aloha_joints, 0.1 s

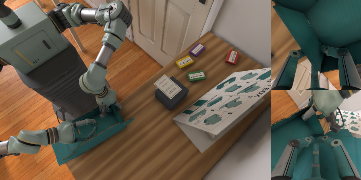R joints 79 35 -67 95 -97 62 -164, 579 -5 106, 23 81 -54, 86 9 50, 10, tips 0 -13 146, 11 7 146, -11 6 146. L joints 113 24 -114 99 -110 88 -53, 543 117 27, 21 8 -98, -16 -98 -12, 12, tips 0 22 144, 6 -9 141, -5 -9 141. Torso joints 203. Base. Camera 854 57 804, -37 23 -90, 65 76 -7
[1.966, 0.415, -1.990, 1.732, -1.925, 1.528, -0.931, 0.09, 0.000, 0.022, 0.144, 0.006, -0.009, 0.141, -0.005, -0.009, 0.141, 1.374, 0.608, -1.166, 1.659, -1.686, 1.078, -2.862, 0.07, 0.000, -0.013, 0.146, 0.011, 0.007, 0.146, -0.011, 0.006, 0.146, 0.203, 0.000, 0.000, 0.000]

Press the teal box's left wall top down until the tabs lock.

[1.967, 0.411, -1.992, 1.729, -1.926, 1.531, -0.933, 0.00, 0.000, 0.001, 0.134, -0.014, 0.006, 0.125, 0.017, 0.004, 0.123, 1.422, 0.486, -1.281, 1.549, -1.752, 1.154, -2.835, 0.00, 0.000, -0.007, 0.143, 0.003, 0.002, 0.142, -0.003, 0.002, 0.142, 0.203, 0.000, 0.000, 0.000]
